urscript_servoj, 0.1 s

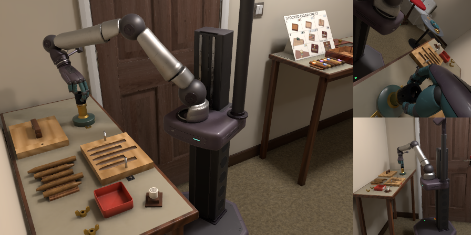R joints 62 42 -1 61 20 109 -148, 321 -394 122, 0 0 -100, 6 100 0, 34, tips 15 22 124, 24 71 125, 6 71 125, -10 43 56, -22 42 50. Torso joints 609. Base. Camera 1079 676 674, -71 -53 -47, -59 80 -1
servoj([1.0755, 0.7263, -0.0201, 1.0672, 0.3496, 1.9065, -2.5828])
rq_move(163)
set_thumb([0.015, 0.022, 0.124])
set_index([0.024, 0.071, 0.125])
set_middle([0.006, 0.071, 0.125])
set_ring([-0.010, 0.043, 0.056])
set_little([-0.022, 0.042, 0.050])
set_torso([0.609])
set_base([0.000, 0.000, 0.0000])

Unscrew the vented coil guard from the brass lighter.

servoj([1.0792, 0.7081, -0.0311, 1.0637, 0.3800, 1.9154, -2.5364])
rq_move(202)
set_thumb([0.017, 0.043, 0.118])
set_index([0.023, 0.059, 0.122])
set_middle([0.006, 0.061, 0.122])
set_little([-0.021, 0.041, 0.051])
